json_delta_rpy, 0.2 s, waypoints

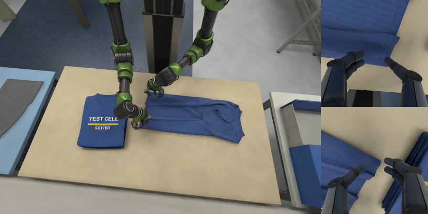R 526 -51 67, 14 0 -99, 53 -84 8, 44, tips 0 -31 146, 12 30 147, -12 30 147. L 313 -5 65, -1 -2 -100, 8 -100 2, 44, tips 0 31 145, 12 -30 147, -12 -30 147. Base. Camera 770 87 942, -39 -4 -92, -13 99 1

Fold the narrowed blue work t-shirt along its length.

{"right": {"position": {"x": -14.9, "y": 1.6, "z": -5.7}, "rotation": {"roll": 1.0, "pitch": 4.6, "yaw": -12.0}, "thumb": {"thumb_x": 0.0, "thumb_y": -0.1, "thumb_z": 0.0}, "index": {"index_x": 0.0, "index_y": 0.1, "index_z": -0.1}, "middle": {"middle_x": 0.0, "middle_y": 0.1, "middle_z": -0.1}}, "left": {"position": {"x": -6.7, "y": -16.2, "z": -5.4}, "rotation": {"roll": 0.3, "pitch": -0.4, "yaw": -2.0}, "thumb": {"thumb_x": 0.0, "thumb_y": 0.1, "thumb_z": -0.1}, "index": {"index_x": 0.0, "index_y": -0.1, "index_z": -0.1}, "middle": {"middle_x": 0.0, "middle_y": -0.1, "middle_z": -0.1}}}
